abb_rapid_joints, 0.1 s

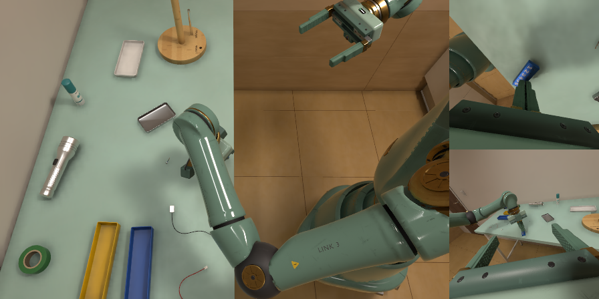R joints 90 48 -89 135 37 -28 -116, 422 17 243, 37 90 -25, 92 -39 -4, 110. L joints 48 51 -36 98 -143 115 82, 487 297 32, 1 -28 -96, 100 -2 1, 1. Torso joints 303. Camera 232 554 748, 31 -34 -89, -75 -66 -1
T_ROB_R: MoveAbsJ [89.7,48.4,-88.8,135.3,37.2,-27.7,-116.4], vmax, fine, tool0;
T_ROB_R: g_MoveTo 110.0;
T_ROB_L: MoveAbsJ [47.7,50.6,-36.3,98.0,-143.3,115.5,82.1], vmax, fine, tool0;
T_ROB_L: g_MoveTo 1.4;
Set_torso [302.8];

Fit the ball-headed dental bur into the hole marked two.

T_ROB_L: MoveAbsJ [48.3,51.1,-36.3,98.6,-143.0,116.2,82.2], vmax, fine, tool0;
T_ROB_L: g_MoveTo 0.0;
